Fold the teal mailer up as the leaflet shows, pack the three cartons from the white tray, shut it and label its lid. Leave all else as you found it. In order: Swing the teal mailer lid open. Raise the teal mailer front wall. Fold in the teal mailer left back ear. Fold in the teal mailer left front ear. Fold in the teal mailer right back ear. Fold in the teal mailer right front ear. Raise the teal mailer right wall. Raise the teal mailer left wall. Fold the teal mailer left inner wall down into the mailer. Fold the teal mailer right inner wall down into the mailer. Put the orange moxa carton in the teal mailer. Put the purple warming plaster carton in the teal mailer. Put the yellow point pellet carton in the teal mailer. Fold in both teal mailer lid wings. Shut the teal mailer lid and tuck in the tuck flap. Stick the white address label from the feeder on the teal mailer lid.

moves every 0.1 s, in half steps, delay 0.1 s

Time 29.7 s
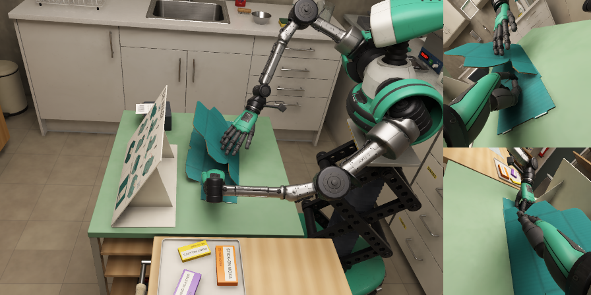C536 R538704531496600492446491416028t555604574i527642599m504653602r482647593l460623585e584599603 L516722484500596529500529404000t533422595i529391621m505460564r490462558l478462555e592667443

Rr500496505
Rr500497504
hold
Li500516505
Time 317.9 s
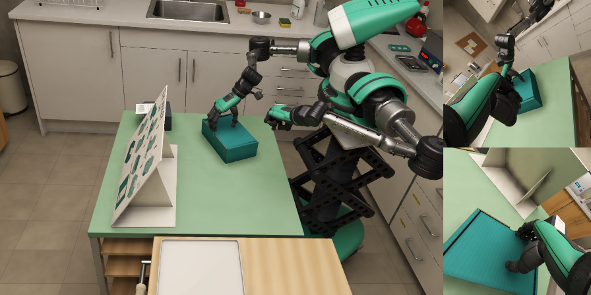C536 R519697554503600501408503461065t515507624i521587625m504587625r488588621l473590609e555654648 L562676522480595524559531425000t521455581i517452624m506457574r490460566l478461559e656640448

R509506505502504499500t500501500
R515506511499508498500m500500501
R521506515499512498500 L500502500
R527506519501514497500m500497501
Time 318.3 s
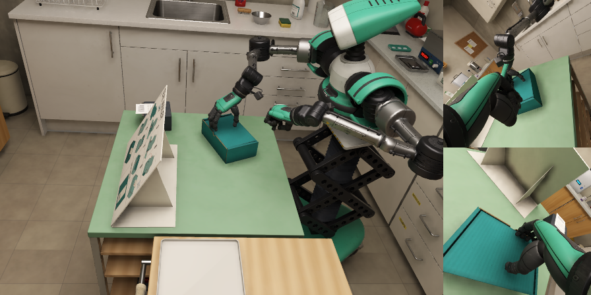C536 R521697554503600501407503463068t515506624i521587625m504590625r488588621l473590609e555654649 L563676522480595524559531425000t521455581i517452624m506457574r490460566l478461559e656640448

R530508520501514497500
R532508522501516497500m499496500
R533508523501518497500m499495500
R533508523501518497500m499494500
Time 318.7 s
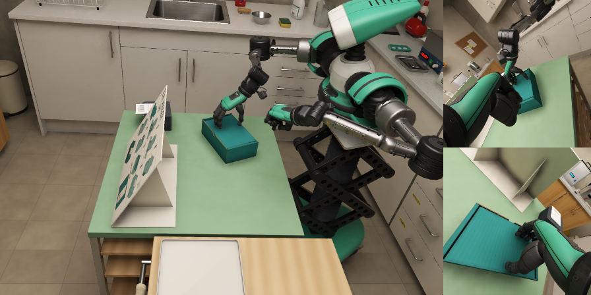C536 R526697558503600500404503472068t515506624i521587625m504590625r488588621l473590609e556654651 L563676522480595524559531425000t521455581i517452624m506457574r490460566l478461559e656640448

R533508523503516497500
R532508522502516495500
R532508522500516496500m500495501e503498503
R530510520500516496500
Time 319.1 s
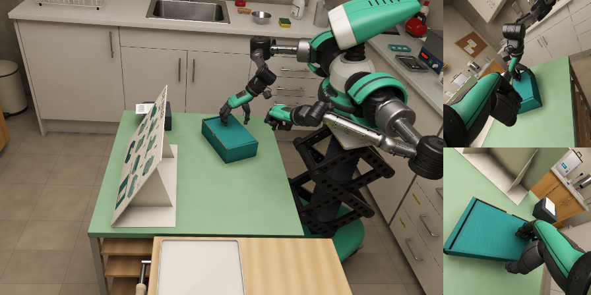C536 R531697562502600500402502482067t515506624i521587625m504589625r488588621l473590609e557655653 L563676522480595524559531425000t521455581i517452624m506457574r490460566l478461559e656640448

R526510517501512497500m500494501
R523510515502510495500
R515510511502506495500
R509512507
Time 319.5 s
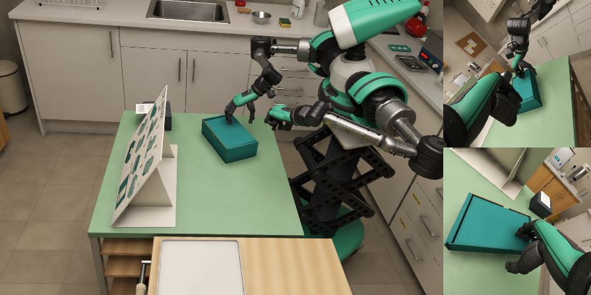C536 R536697565502600500400502492067t515506624i521587625m504588625r488588621l473590609e557655653 L563676522480595524559531425000t521455581i517452624m506457574r490460566l478461559e656640448

Rm499495500
hold
Rm499497500
Rm499498501
hold
L498502501
Rm499498501
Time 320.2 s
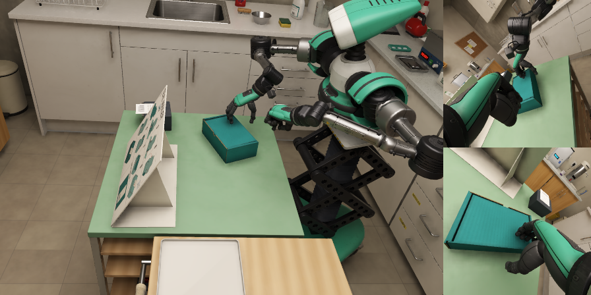C536 R537697565502600500400502493065t515506624i521587625m504586625r488588621l473590609e557655653 L563676522480595524559531425000t521455581i517452624m506457574r490460566l478461559e656640448

Rm499499501
hold
Rm500499501
R496498501503496490500t500495500i500505500m500505501r500505500l500504498
R483474496503486481500t500493500i500507500m500509501r500507500l499506498
R463460482504478477500m500510501
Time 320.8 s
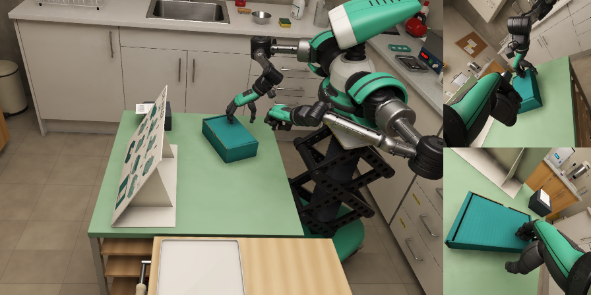C536 R537696565504600501400504491067t515505624i521588625m504586625r488589621l473591609e557654653 L563676522480595524559531425000t521455581i517452624m506457574r490460566l478461559e656640448

R446466468504476477500m500504500
R436482459504478479500m500500499l500502499
R432488454504478479500
R433496456503478481500e486486437
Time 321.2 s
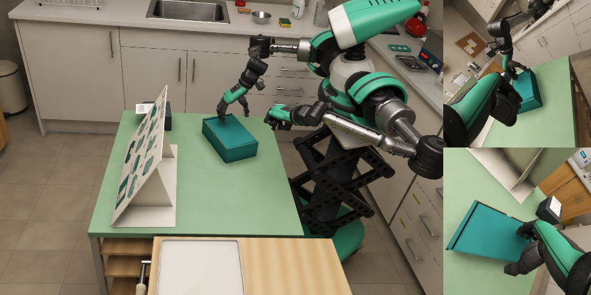C536 R528690560520598506405521477080t515499624i521594625m504595626r488595621l472595607e555651647 L562676522480595524559531425000t521455581i517452624m506457574r490460566l478461559e656640448

R434504458503478481500e489488434
R447524469503482486500e493500445
R472552483503488490500e500520468
R493558499e502524495
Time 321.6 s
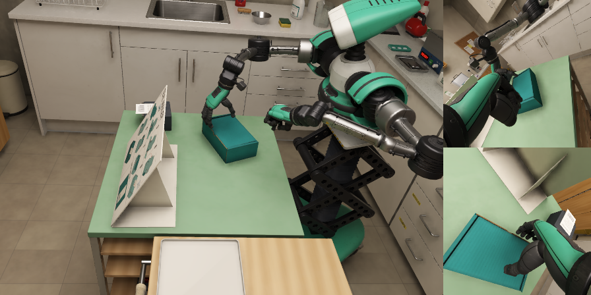C536 R515690552532594513413534464080t515499624i521594625m504594625r488595621l473594607e552649634 L562676522480595524559531425000t521455581i517452624m506457574r490460566l478461559e656640448

R509536505
R515512511
R520502512498506501500
R523502515500512500500
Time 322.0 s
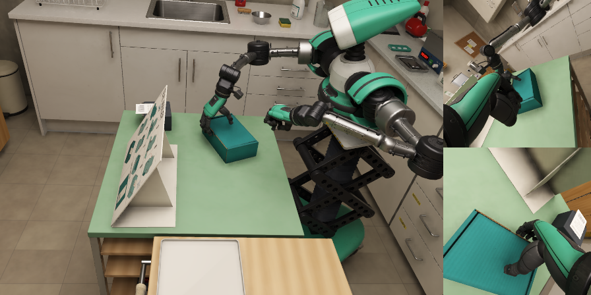C536 R516698552533593515415536462080t515499624i521594625m504594625r488595621l473594607e553653634 L562676522480595524559531425000t521455581i517452624m506457574r490460566l478461559e656640448

R526502517500514500500
R530500522500516500500
R534500525500518500500
R536502525502518499500
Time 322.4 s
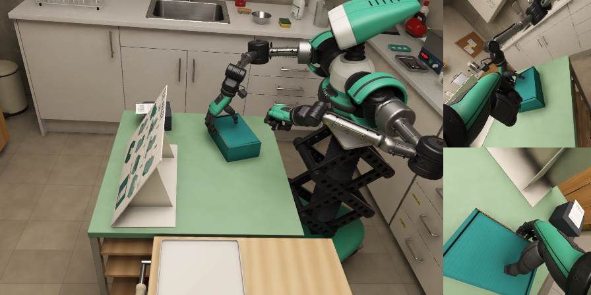C536 R521698556534594511411535470080t515499624i521594625m504595625r488595621l473594607e553654639 L562676522480595524559531425000t521455581i517452624m506457574r490460566l478461559e656640448

R536502525501518497500
R535502523501518497500
R534502521500518500500
R532502520500516500500e506496521
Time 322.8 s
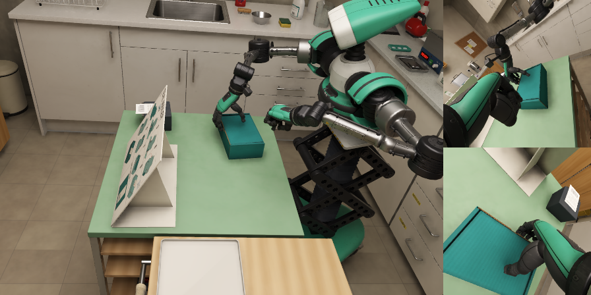C536 R528698561535593507408536482080t515499624i521594625m504595625r488595621l473594607e555655645 L562676522480595524559531425000t521455581i517452624m506457574r490460566l478461559e656640448

R526500517502512499500
R518500512502508499500
R509502505
hold
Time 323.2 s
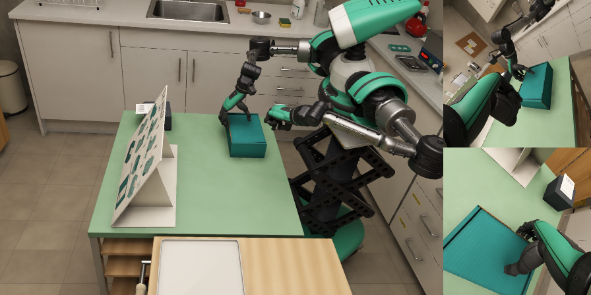C536 R533698564535594504407535491081t515499624i521595625m504595625r488595621l473594607e556654649 L562676522480595524559531425000t521455581i517452624m506457574r490460566l478461559e656640448

hold
R487476505
R475450512
R473434519
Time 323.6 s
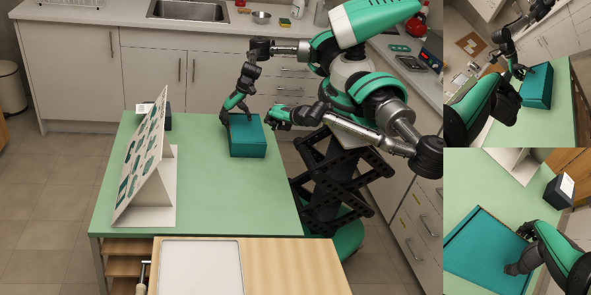C536 R533696564535593504407536491080t515499624i521594625m504594625r488595621l473594607e556654649 L562676522480595524559531425000t521455581i517452624m506457574r490460566l478461559e656640448

R484432526
R490430528
R493434526
R494458517
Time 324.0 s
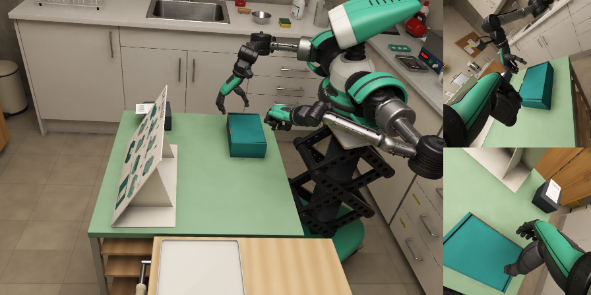C536 R529682569535593503407536491080t515499624i521594625m504594625r488595621l473594607e556648651 L562676522480595524559531425000t521455581i517452624m506457574r490460566l478461559e656640448

hold
R500500500
hold
hold
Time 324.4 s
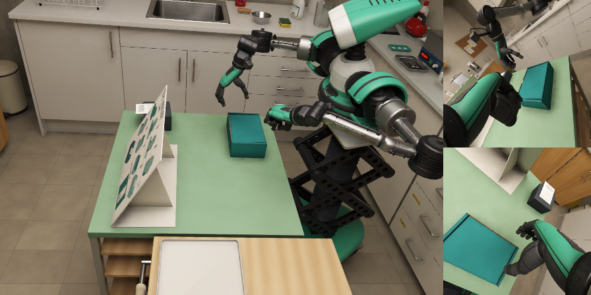C536 R528677571535593504407536491080t515499624i521594625m504594625r488595621l473594607e556646652 L562676522480595524559531425000t521455581i517452624m506457574r490460566l478461559e656640448

hold
Rm500499500
Rt500497500i499503500m500488499r500492500l499500500
Rt500493500i497507500m501462482r500467491l501482503
Rt500491499i495509499m502455463r501449468l505454491
Rt500492498i496507498m502469457r502459452l507447465
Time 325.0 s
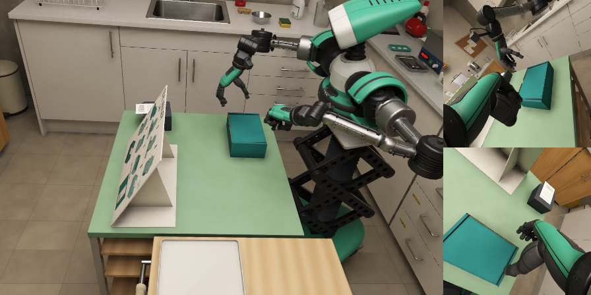C536 R528677571535593504407536491079t515497624i520597625m504586624r488589621l473592608e556646652 L562676522480595524559531425000t521455581i517452624m506457574r490460566l478461559e656640448

Rt500496499m501487473r502482459l504469452
Rr500497478l500493467
Rt500499500m500498494r501499492l499503487
Rr500500498l500501496
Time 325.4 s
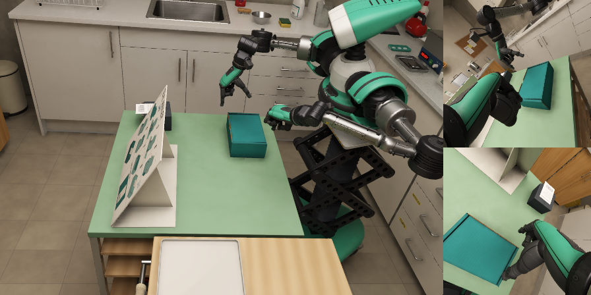C536 R528677571535593504407536491070t515488623i516602625m506544579r490541569l478538565e556646652 L562676522480595524559531425000t521455581i517452624m506457574r490460566l478461559e656640448

Rr501500498l500501497
Rr500500499l501500498
Rl501500498
R496502501496498501500t500503501i499498500
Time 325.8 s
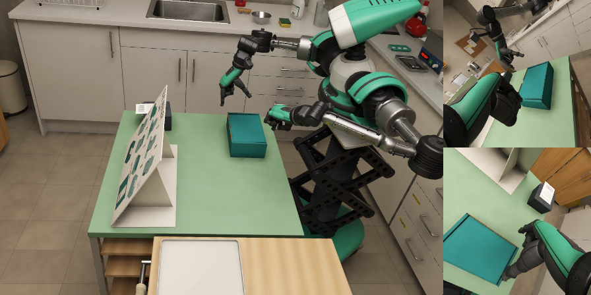C536 R528677571535593504407536491070t515487623i516601625m506543575r490540566l478539560e556646652 L562676522480595524559531425000t521455581i517452624m506457574r490460566l478461559e656640448

R482510509490488506500t500509501i499492500
R468520517481476512500t500511501i499490500
R463524521476470516500t500512500i500493499e529520562
R466520522474470517500t500512500i500492499
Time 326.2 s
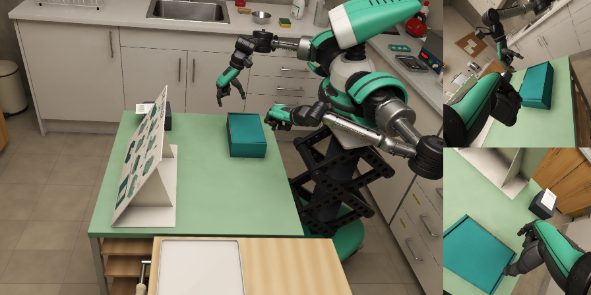C536 R525678572532595500407531481057t515496624i515592626m506543575r490540566l479539560e558648657 L562676522480595524559531425000t521455581i517452624m506457574r490460566l478461559e656640448

R470516521474472517500t500513500i500489500
R471514520474472517500t500513500i500488500
R476512520474470517500t500512500i500488500
R479508523474470517500t500510500i500488500
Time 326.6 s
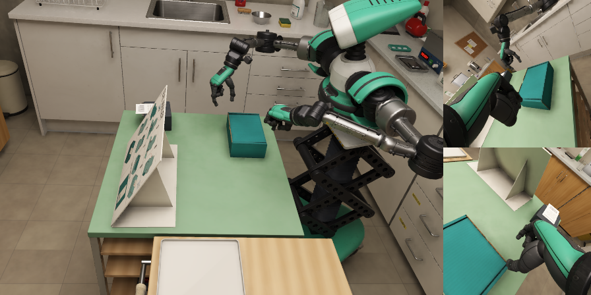C536 R517682576521597487412513455032t515513624i515578625m506543575r490540566l479539559e564652668 L562676522480595524559531425000t521455581i517452624m506457574r490460566l478461559e656640448

R484506524474470517500t500509500i500495500
R486506525474472517500t500504500i500498500
R489504526474472517500t501506499i501490498m500501498r500500499l500500499
R494502528474470517500t500501500i500497500m500501500r500501500l500499500
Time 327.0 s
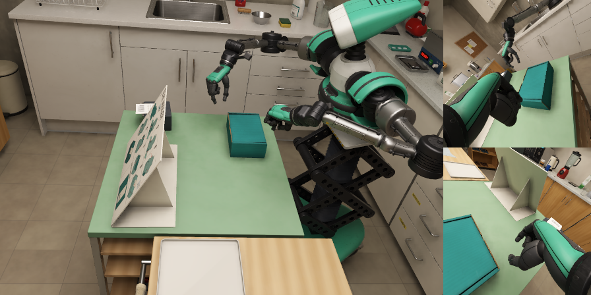C536 R513683581514596474423494436019t515523624i515571625m506543575r490540566l479539559e572656677 L562676522480595524559531425000t521455581i517452624m506457574r490460566l478461559e656640448

R497500531474470517500t500502500i500497500r500501500l500500501
R500500532474470517500t501512498i501490498m500500498r500500498l500500499
R501498536474470517500t500501500i500501500m500500501r500499500l500501500
R505498539474470517500m500500501
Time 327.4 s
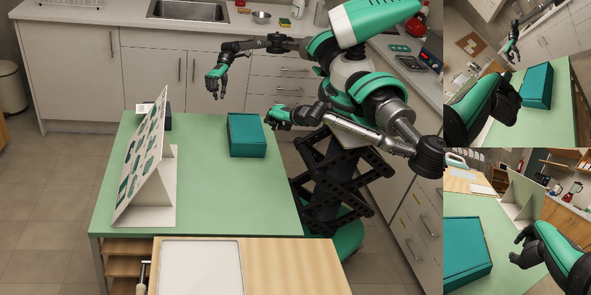C536 R512683586510591459440473425007t516530623i516561624m506544573r490541565l478539559e579659684 L562676522480595524559531425000t521455581i517452624m506457574r490460566l478461559e656640448

R508496542476470516500i499507501
R511496545476470516500
R515496548476470516500l501499500
R516496552474470515500
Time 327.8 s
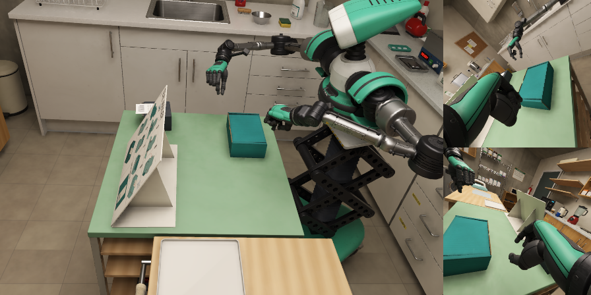C536 R514681595509584446461453421015t515526624i515568625m506544575r490540566l478540560e585662687 L562676522480595524559531425000t521455581i517452624m506457574r490460566l478461559e656640448

R520496555474468515500
R520498556476468516500e510510503
R524498559476468516500e506514500
R524498566476468516500e503528492
